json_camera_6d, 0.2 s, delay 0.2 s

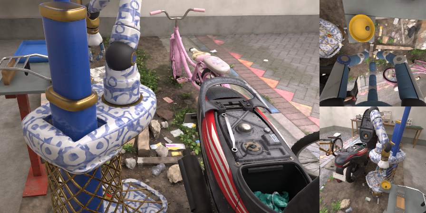R -333 -245 1590, -11 73 68, 32 -62 72, 24, tips 0 -20 147, 17 9 147, -17 10 147. Base. Camera 705, 3 -87 -49
{"arm": {"position": [-0.333, -0.245, 1.590], "rotation": [-0.940, -0.297, 0.168, 0.324, -0.619, 0.716], "gripper": 0.024, "thumb": [0.000, -0.020, 0.147], "index": [0.017, 0.009, 0.147], "middle": [-0.017, 0.010, 0.147]}, "base": [0.000, 0.000, 0.000]}

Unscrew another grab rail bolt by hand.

{"arm": {"position": [-0.226, -0.260, 1.600], "rotation": [-0.651, -0.653, 0.386, 0.756, -0.514, 0.404], "gripper": 0.024, "thumb": [0.000, -0.020, 0.147], "index": [0.018, 0.010, 0.147], "middle": [-0.017, 0.010, 0.147]}, "base": [0.000, 0.000, 0.000]}
